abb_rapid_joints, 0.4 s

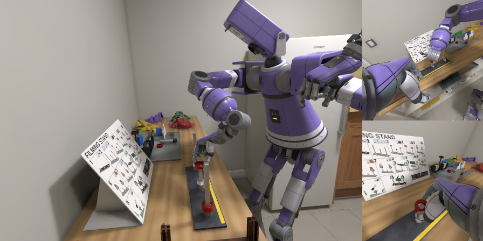R joints 116 -2 -116 95 -116 101 6, 492 24 924, 44 9 -90, 22 -97 1, 20, tips 15 22 124, 15 70 125, 6 45 63, -10 43 56. L joints 17 65 60 135 117 -105 19, 259 294 1163, -13 -22 -97, -86 50 0, 29, tips 15 -16 124, 15 -78 125, 7 -43 74, -10 -40 66. Torso joints 452. Base. Camera 858 626 1283, -43 -87 -25, -89 46 -6
T_ROB_R: MoveAbsJ [115.7,-1.8,-115.7,94.8,-115.6,101.3,5.7], vmax, fine, tool0;
T_ROB_R: g_MoveTo 20.1;
T_ROB_R: Set_thumb [15.1,22.3,124.1];
T_ROB_R: Set_index [15.4,70.1,125.4];
T_ROB_R: Set_middle [6.3,44.7,62.8];
T_ROB_R: Set_ring [-9.9,42.7,55.8];
T_ROB_L: MoveAbsJ [17.4,65.4,59.8,135.0,117.0,-104.7,18.6], vmax, fine, tool0;
T_ROB_L: g_MoveTo 29.5;
T_ROB_L: Set_thumb [14.8,-16.0,124.0];
T_ROB_L: Set_index [14.8,-77.6,125.2];
T_ROB_L: Set_middle [6.6,-43.4,74.1];
T_ROB_L: Set_ring [-9.8,-40.2,66.2];
Set_torso [451.9];
Set_base [0.0,0.0,0.0];

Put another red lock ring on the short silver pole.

T_ROB_R: MoveAbsJ [114.4,-1.5,-114.8,94.6,-117.1,102.3,5.2], vmax, fine, tool0;
T_ROB_R: g_MoveTo 5.3;
T_ROB_R: Set_thumb [17.7,43.7,118.6];
T_ROB_R: Set_index [18.2,48.2,118.5];
T_ROB_R: Set_middle [6.3,44.0,63.4];
T_ROB_R: Set_ring [-9.9,42.0,56.5];
T_ROB_L: MoveAbsJ [17.6,65.5,59.9,134.9,117.2,-104.7,18.7], vmax, fine, tool0;
T_ROB_L: Set_thumb [14.2,-15.5,124.0];
T_ROB_L: Set_index [14.8,-77.7,125.2];
T_ROB_L: Set_middle [6.6,-43.2,73.8];
T_ROB_L: Set_ring [-9.9,-40.1,65.4];
Set_torso [451.0];
